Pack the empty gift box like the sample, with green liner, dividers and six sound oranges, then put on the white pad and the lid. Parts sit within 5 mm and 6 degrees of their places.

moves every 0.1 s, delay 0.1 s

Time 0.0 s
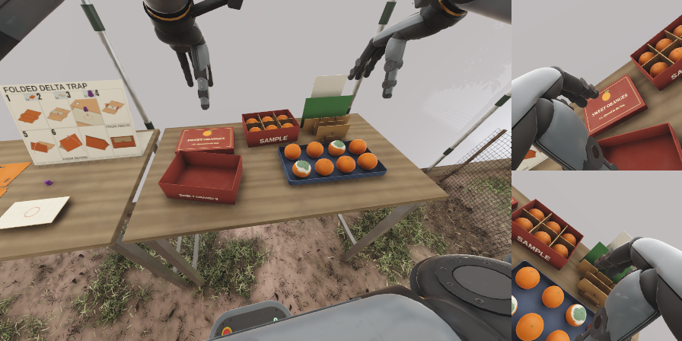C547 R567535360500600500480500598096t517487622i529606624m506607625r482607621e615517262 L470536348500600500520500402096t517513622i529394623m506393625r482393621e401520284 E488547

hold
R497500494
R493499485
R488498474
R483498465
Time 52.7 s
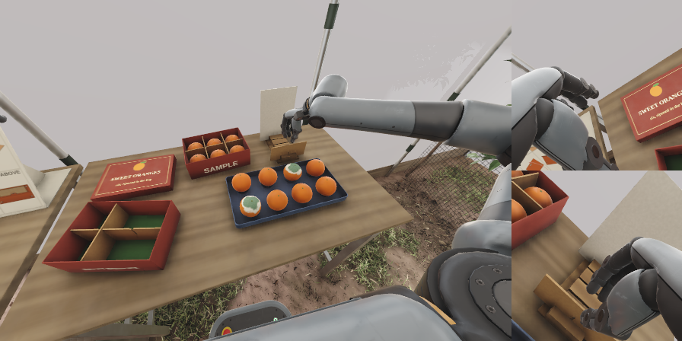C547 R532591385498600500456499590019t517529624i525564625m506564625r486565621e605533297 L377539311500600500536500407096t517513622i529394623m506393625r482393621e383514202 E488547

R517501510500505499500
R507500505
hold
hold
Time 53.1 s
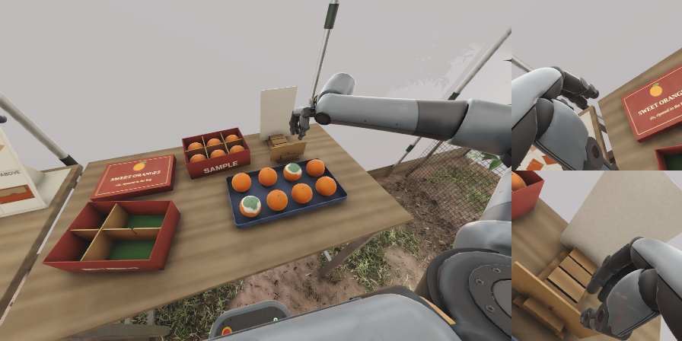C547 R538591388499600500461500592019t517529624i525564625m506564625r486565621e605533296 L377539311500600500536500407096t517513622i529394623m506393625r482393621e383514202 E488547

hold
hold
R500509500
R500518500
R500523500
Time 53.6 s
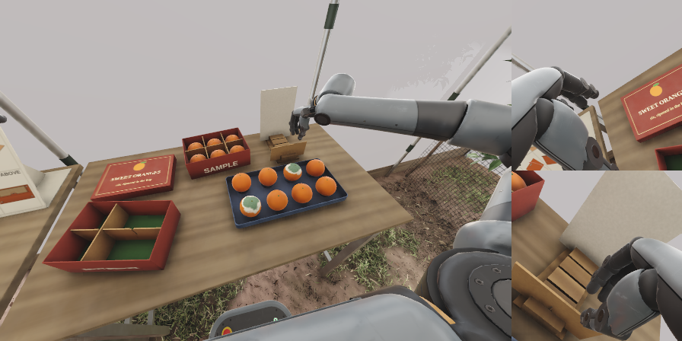C547 R538591389499600500461499592019t517529624i525564625m506564625r486565621e605533296 L377539311500600500536500407096t517513622i529394623m506393625r482393621e383514202 E488547

R501524500
R500521500
R500518499
R500510500
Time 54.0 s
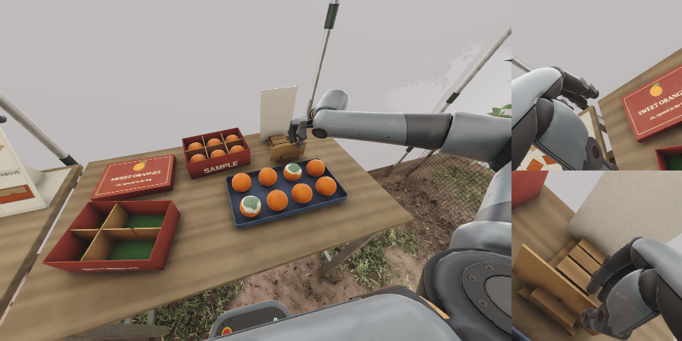C547 R538602389500600500461500592019t517529624i525564625m506564625r486565621e605537298 L377539311500600500536500407096t517513622i529394623m506393625r482393621e383514202 E488547

hold
hold
hold
Rt500507500i500495500m500495500r501494500
hold
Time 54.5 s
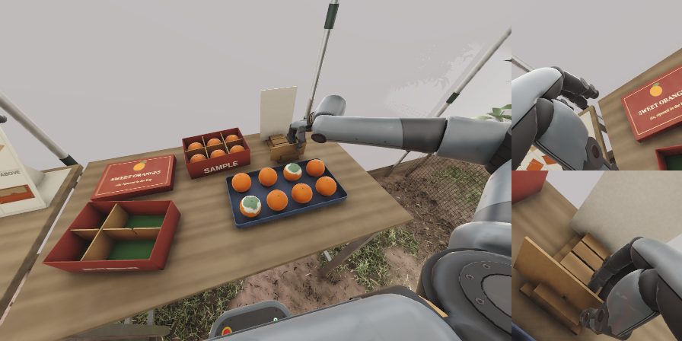C547 R538605389499600500461500592019t517529624i525564625m506564625r486565621e605538298 L377539311500600500536500407096t517513622i529394623m506393625r482393621e383514202 E488547

Rt500507500m500495500r501494500
Rt500506500i500495500m500494500r501494499
Rt500505500i500495500m500495500r501494500
Rt500506500i500495500m500494500r501494500
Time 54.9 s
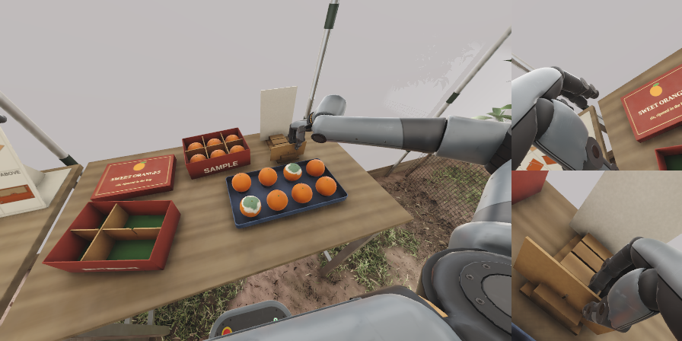C547 R538604389499600500461500592006t517537624i525559625m506558625r486557621e605538298 L377539311500600500536500407096t517513622i529394623m506393625r482393621e383514202 E488547

R500494500t500503500i500496500m500495500
R500485500t501505498i500498499m500499499r500497500
R500477500t501507497i500497498
R500472499
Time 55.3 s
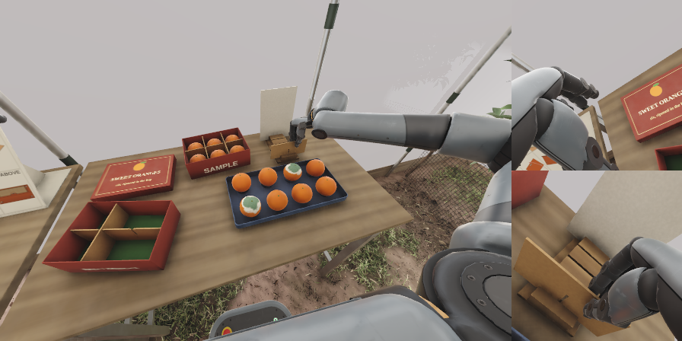C547 R538600389499600500461500592000t517539624i524556625m506554625r487552622e605537297 L377539311500600500536500407096t517513622i529394623m506393625r482393621e383514202 E488547

R500465499r500498499e500485496
R498457499
R489460493500497500500
R474472482500493500500
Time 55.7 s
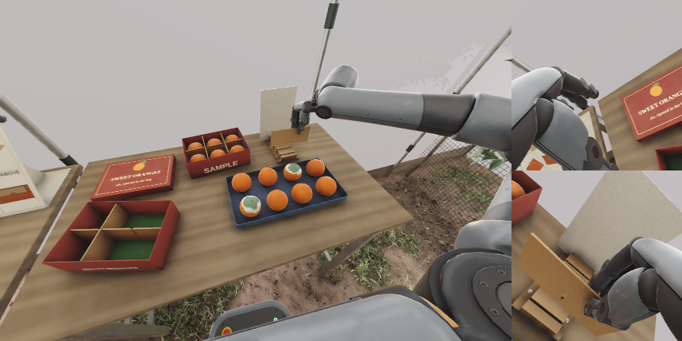C547 R537584388499600501461499592000t517540624i524557624m506555624r487551621e605531296 L377539311500600500536500407096t517513622i529394623m506393625r482393621e383514202 E488547

R462485473500491499500
R457491470500490499500
R455494470500490500500
R455495471499490501500e490496510
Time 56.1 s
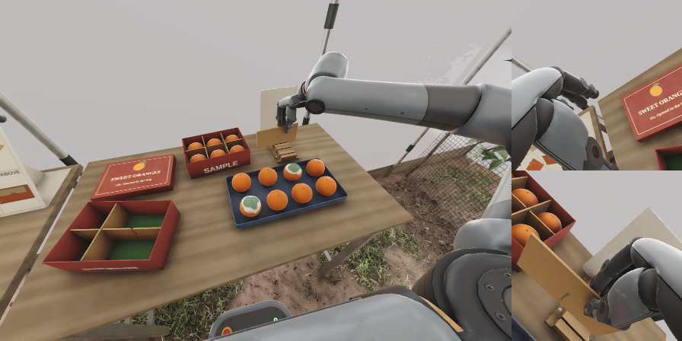C547 R521577376500600501449499586000t517540624i524557624m506555624r487551621e604529297 L377539311500600500536500407096t517513622i529394623m506393625r482393621e383514202 E488547

R455497470499489500500
R456497470500489500500
R456498470500489501500
R455498470499490501500
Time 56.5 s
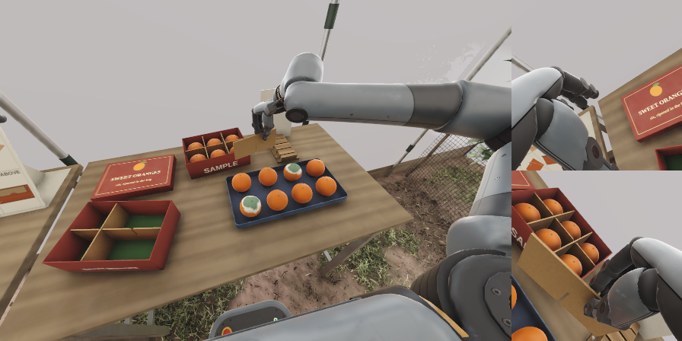C547 R502576363500600501435500576000t517540624i524557624m506555624r487551621e599528302 L377539311500600500536500407096t517513622i529394623m506393625r482393621e383514202 E488547

R455499469500490500500e479499517
R456499470500489500500e477498517
R455500470500489500500e474500518
R456501470500490501500e471502518
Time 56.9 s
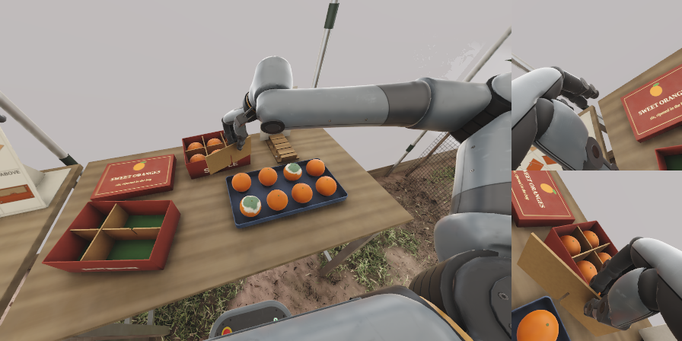C547 R482576350500600500424500565000t517540624i524557624m506555624r487551621e590528309 L377539311500600500536500407096t517513622i529394623m506393625r482393621e383514202 E488547

R456502469500490501500e469502517
R456502470500489500500e467501516
R456503470500489500500e464501515
R455504470500490501500e462502513
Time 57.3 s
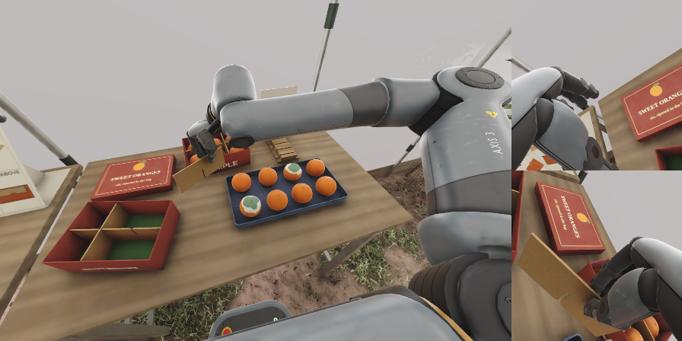C547 R465576338500600501416500554000t517540624i524557624m506555624r487551621e577528317 L377539311500600500536500407096t517513622i529394623m506393625r482393621e383514202 E488547

R456505470499490501500e461503511
R456504470500489500500e459504509
R456505470500489500500e458502506
R456506469500490501500
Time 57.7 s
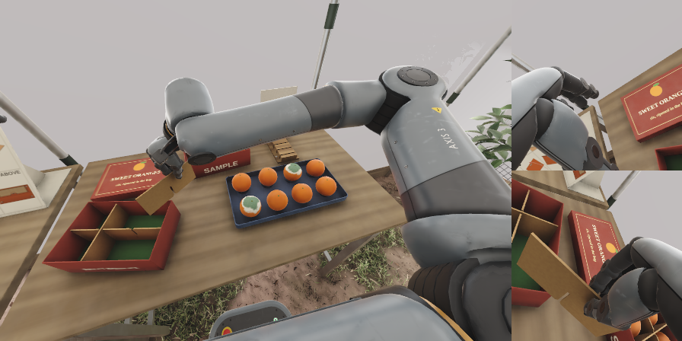C547 R443579323501600500407501538000t517540624i524557624m506555624r487551621e559530322 L377539311500600500536500407096t517513622i529394623m506393625r482393621e383514202 E488547

R458506470500490501500
R459506470500490501500
R465505473500491501500
R474503479500493501500t500505498
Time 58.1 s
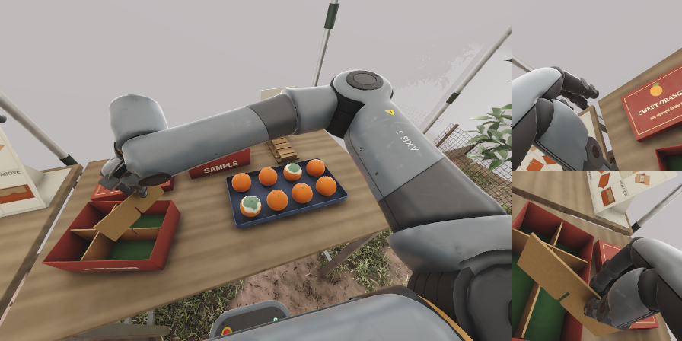C547 R425581310500600500403500523000t517540624i524557624m506555624r487551621e540531322 L377539311500600500536500407096t517513622i529394623m506393625r482393621e383514202 E488547

R485501487500496501500
R494500494
hold
hold
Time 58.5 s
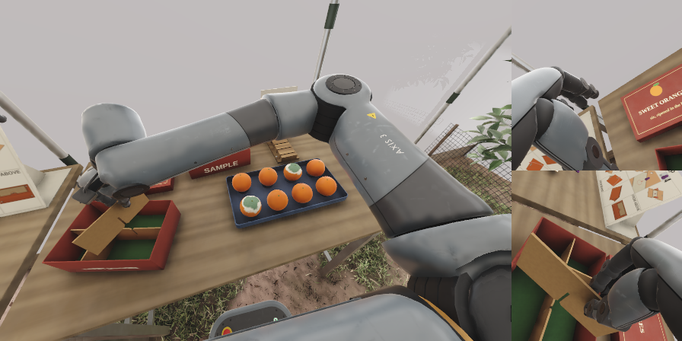C547 R419582305500600500402500518000t517539623i524557624m506555624r487551621e532532321 L377539311500600500536500407096t517513622i529394623m506393625r482393621e383514202 E488547

hold
R501502500501497501500e502497500
R501506499502494502500e504501501
R502513500502496502500
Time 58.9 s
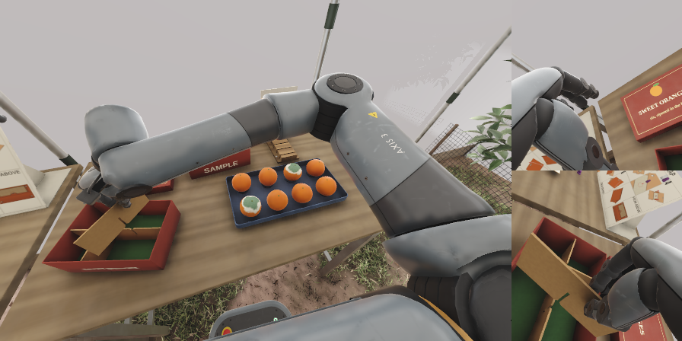C547 R419583305498600501401498515000t517539623i524557624m506555624r487551621e533532321 L377539311500600500536500407096t517513622i529394623m506393625r482393621e383514202 E488547

R501518500501498501500
R500516500500496500500
R498511500500494500500
R498507500500493500500
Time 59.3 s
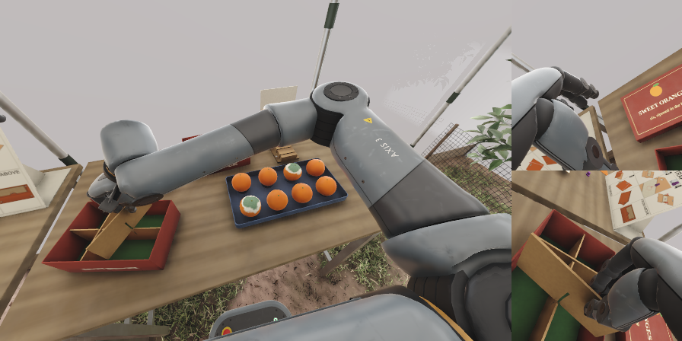C547 R419589305497600502400497509000t517539623i524557624m506555624r487551621e533535322 L377539311500600500536500407096t517513622i529394623m506393625r482393621e383514202 E488547

R499506500500492500500
R499505501500492500500
R498505501500492500500
R498505500500493500500
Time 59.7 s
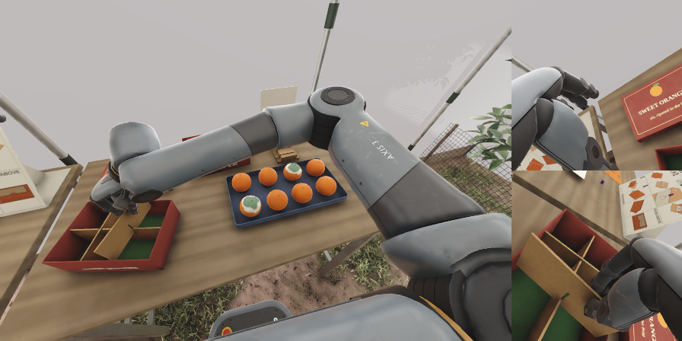C547 R418592306497600502400497498000t517539623i524557624m506555624r487551621e533537322 L377539311500600500536500407096t517513622i529394623m506393625r482393621e383514202 E488547

R498505500500493500500
R498505500500492500500
R499505500500493500500
R499509500500494500500
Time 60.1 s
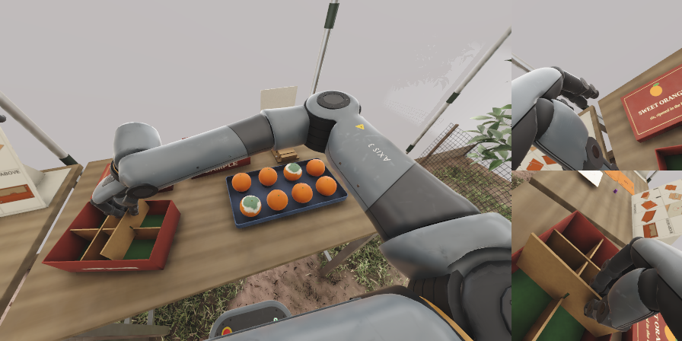C547 R417594306497600501401497486000t517539623i524557624m506555624r487551621e532539322 L377539311500600500536500407096t517513622i529394623m506393625r482393621e383514202 E488547

R499514500500496500500e499506500
R500517500e499506500
R500517500e499507500
R500517500e499507500
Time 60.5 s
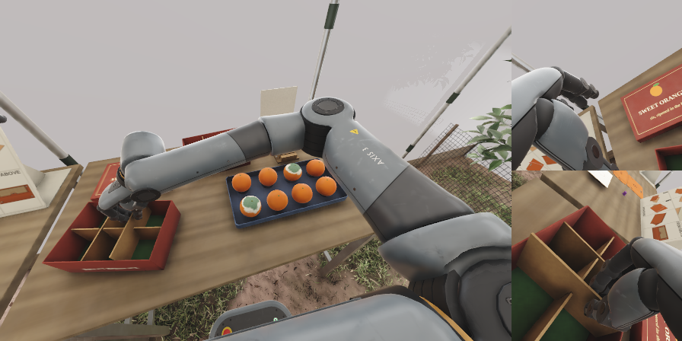C547 R417600306497600501402497482000t517539623i524557624m506555624r487551621e531542322 L377539311500600500536500407096t517513622i529394623m506393625r482393621e383514202 E488547

R500515500
R501509500
hold
hold
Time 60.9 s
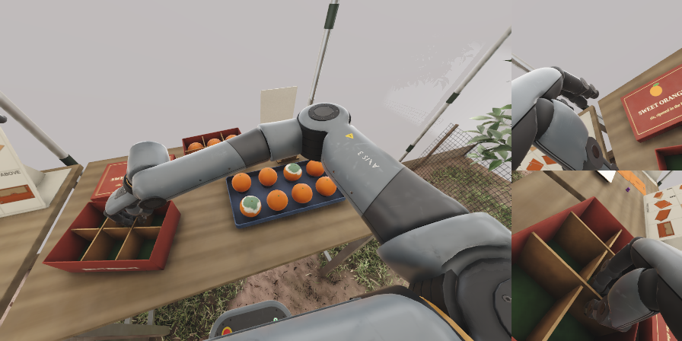C547 R417605306497600501402497482000t517540623i524557624m506555624r487551621e530545322 L377539311500600500536500407096t517513622i529394623m506393625r482393621e383514202 E488547

R500501500
Rt500504499i500498499
Rt500501500i500499500
Rt500499500i500501500m500501500r500501500
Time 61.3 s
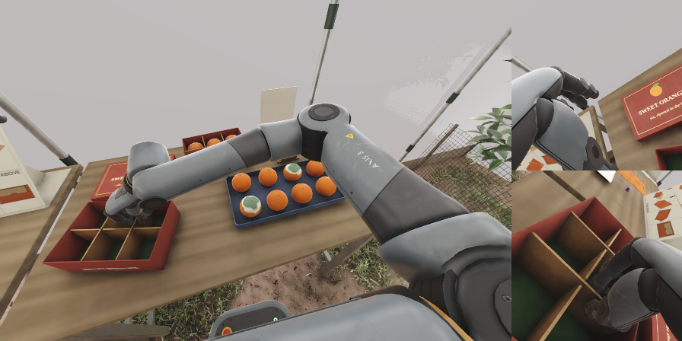C547 R417605306497600501402497482000t517539623i524557624m506555624r487551621e530545322 L377539311500600500536500407096t517513622i529394623m506393625r482393621e383514202 E488547

Rt500499500i500501500m500502500r500502500
Rt500498500i500502500m500503500r500503500
Rt500498500i500503500m500503500r500503500
Rt500494500i501506500m500506500r499507500
